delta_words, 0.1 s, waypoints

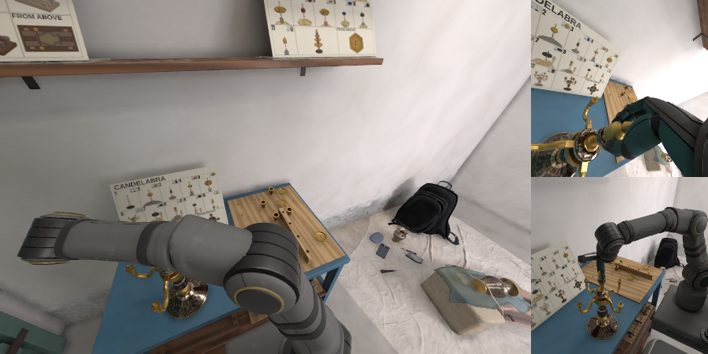R -275 419 264, 0 100 0, 45 0 89, 21, tips 11 22 104, 20 57 105, 5 56 105. Base. Camera 707, 0 59 81, 100 0 0

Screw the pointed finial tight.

R right 1 up 2 away 3 ccw 2 close 14t500500501i500501500m500501500 B500501500
